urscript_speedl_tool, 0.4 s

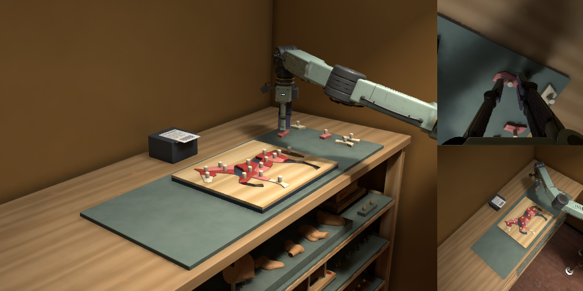R 229 566 1770, 1 100 0, 28 0 96, 26. Base. Camera 617, 0 34 94, 100 0 0

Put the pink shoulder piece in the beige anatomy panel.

speedl(in_tool([0.000, 0.001, 0.007, 0.00, 0.00, 0.00]), a=5)
rq_move(255)
set_base([0.000, 0.000, 0.000])
